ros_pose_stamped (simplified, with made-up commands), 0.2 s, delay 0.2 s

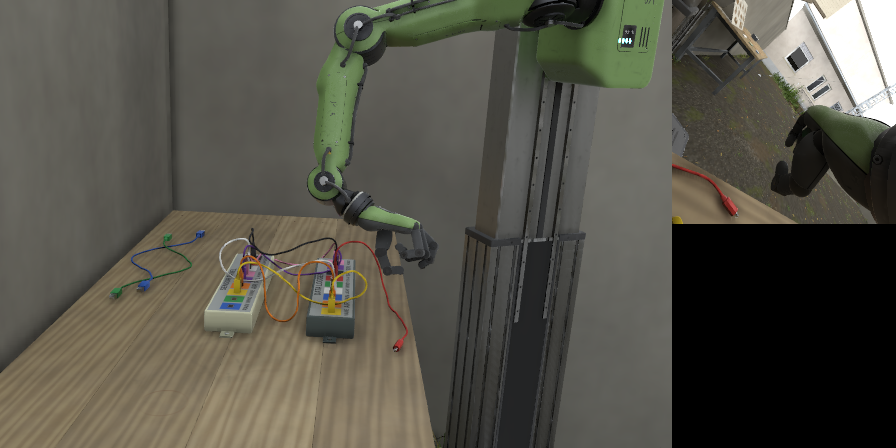R 132 -429 139, 43 16 -89, 42 84 35, 14, tips 17 26 106, 17 68 107, 6 43 74, -10 40 66. Base. Camera 1133 -986 543, -89 36 -27, 36 93 4
pose: {position: {x: 0.1320, y: -0.4288, z: 0.1391}, orientation: {x: 0.252, y: 0.939, z: 0.136, w: 0.192}}
gripper: {position: 0.0142}
thumb: {thumb_x: 0.0170, thumb_y: 0.0263, thumb_z: 0.1065}
index: {index_x: 0.0173, index_y: 0.0677, index_z: 0.1075}
middle: {middle_x: 0.0064, middle_y: 0.0434, middle_z: 0.0743}
ring: {ring_x: -0.0099, ring_y: 0.0400, ring_z: 0.0665}
base: {forward: 0.0000, left: 0.0000, turn_left: 0.000}

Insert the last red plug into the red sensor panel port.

pose: {position: {x: 0.1313, y: -0.4316, z: 0.1104}, orientation: {x: 0.285, y: 0.940, z: 0.064, w: 0.178}}
gripper: {position: 0.0144}
thumb: {thumb_x: 0.0169, thumb_y: 0.0265, thumb_z: 0.1068}
index: {index_x: 0.0167, index_y: 0.0677, index_z: 0.1077}
middle: {middle_x: 0.0064, middle_y: 0.0434, middle_z: 0.0745}
ring: {ring_x: -0.0099, ring_y: 0.0400, ring_z: 0.0659}
